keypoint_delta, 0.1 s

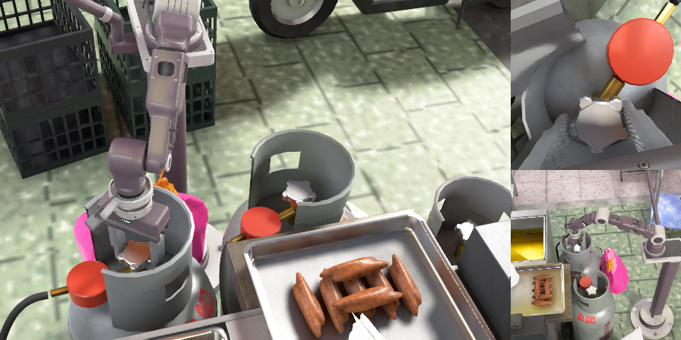R -152 956 701, 0 100 0, -93 0 37, 63. Camera 948, 4 71 70, 100 -6 0

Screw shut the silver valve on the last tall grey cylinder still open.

R500500499466501473532499527
